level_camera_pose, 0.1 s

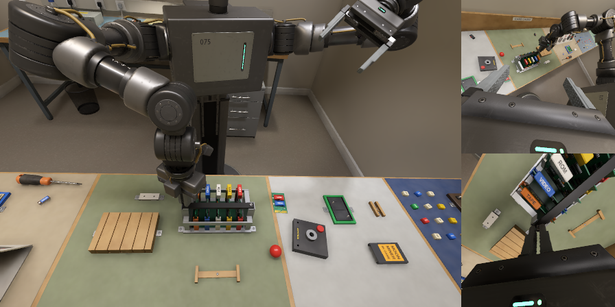R -88 506 317, 0 100 0, 89 0 -46, 8. L 278 167 526, -66 58 -47, -72 -33 61, 110. Base. Camera 639, 5 71 70, 100 -7 0
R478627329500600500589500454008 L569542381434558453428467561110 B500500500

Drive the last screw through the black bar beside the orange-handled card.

R478628329500600500589500454000 L570542382
